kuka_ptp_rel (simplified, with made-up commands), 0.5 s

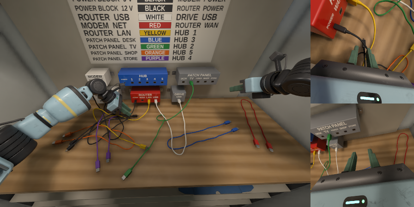R joints 135 71 -103 115 64 -55 49, 588 -351 222, 76 8 -64, 10 -100 -1, 34. L joints 92 32 -64 70 94 -73 -49, 629 148 46, 9 -55 -83, -98 -18 0, 24. Torso joints 430. Base. Head 0 40. Camera 186 0 479, 76 0 -64, 0 -100 0

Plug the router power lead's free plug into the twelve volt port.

L: PTP_REL {A1 -0.76, A2 -1.76, A3 -2.62, A4 -0.10, A5 -0.93, A6 3.65, A7 2.73}
L: GRIP(20.7)
